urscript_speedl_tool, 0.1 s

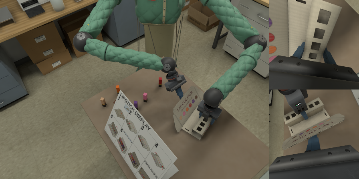R 191 984 651, 37 77 -52, -81 0 -58, 0. L 318 1050 543, 4 100 -4, 78 -5 -63, 57. Base. Camera 1931, -6 80 59, 100 8 0

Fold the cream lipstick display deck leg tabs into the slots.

speedl(in_tool([0.162, -0.045, 0.068, 0.00, 0.00, 0.00]), a=5) # right
rq_move(255) # right
speedl(in_tool([0.000, 0.001, 0.004, 0.00, 0.00, 0.00]), a=5) # left
rq_move(145) # left
set_base([0.000, 0.000, 0.00])
